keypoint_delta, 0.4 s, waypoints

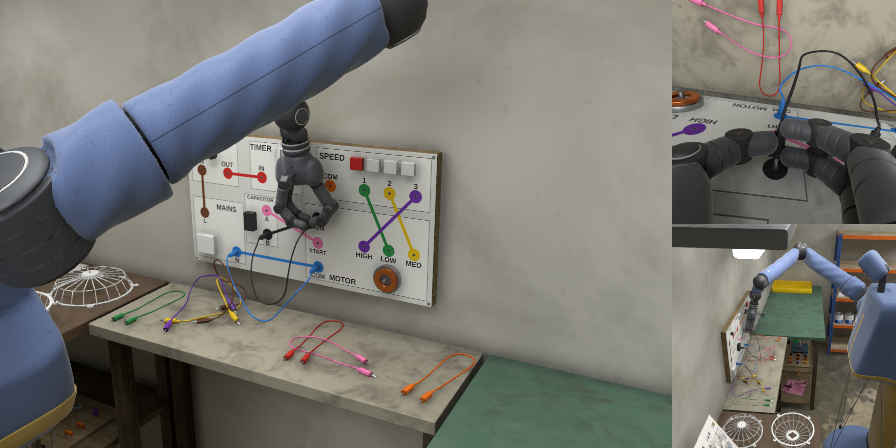R -67 453 1461, 10 98 18, -91 2 41, 1, tips 0 -18 159, 15 6 162, -15 7 161. Base. Camera 1526, 0 29 96, 100 1 0

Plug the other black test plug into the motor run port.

R502502504496500503504500499t500526482i500478484m500477484
